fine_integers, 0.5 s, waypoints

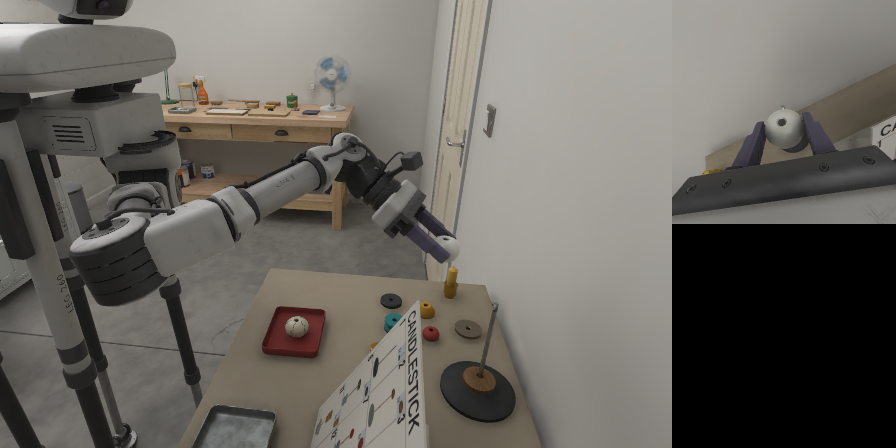R 817 -101 298, 79 -23 -57, -28 -96 1, 50. Base. Camera 720 -685 617, -13 89 -44, 99 14 0
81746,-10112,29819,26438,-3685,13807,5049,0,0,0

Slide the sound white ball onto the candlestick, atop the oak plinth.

81579,-10119,29992,26418,-3686,13851,4050,2434,2,-1
